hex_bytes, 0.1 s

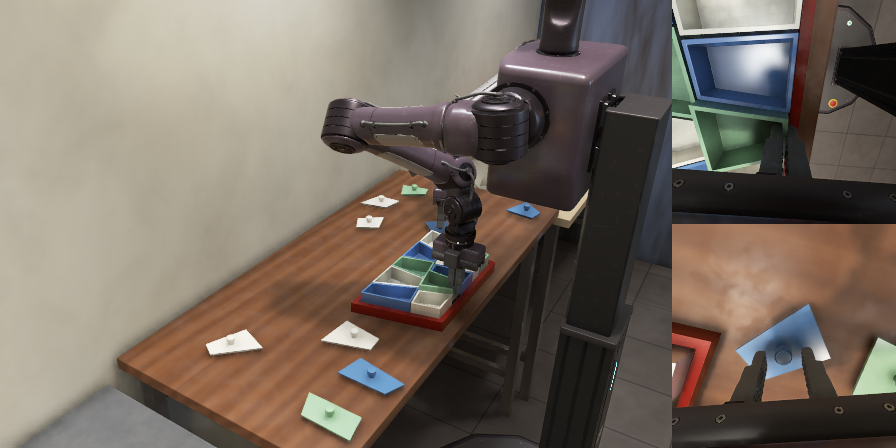R 296 853 1644, 0 100 0, 26 0 97, 36. L 271 830 1259, 0 100 0, 83 0 -56, 3. Base. Camera 1739, 0 46 89, 100 1 0

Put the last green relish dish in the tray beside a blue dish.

7FF7FC8318067F9801E958007FC8407F77F781DD22800800800
